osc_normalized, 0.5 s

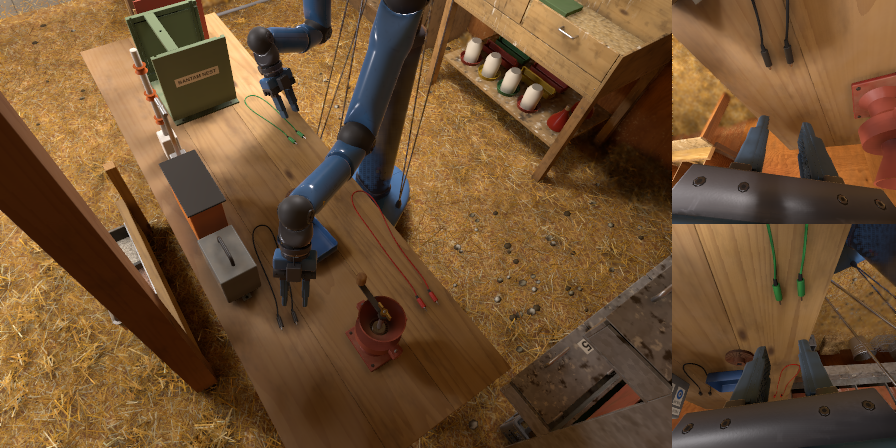R 295 6 136, -12 49 -87, -97 -24 0, 36. L 593 584 151, 28 42 -87, -84 55 0, 36. Base. Camera 762 962 1102, -32 -45 -84, -85 53 4

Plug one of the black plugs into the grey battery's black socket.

[0.000, 0.000, 0.000, 0.000, 0.000, 0.000, 0.24, -0.027, -0.118, -0.401, -0.001, 0.003, 0.505, 0.22, 0.000, 0.000, 0.000]
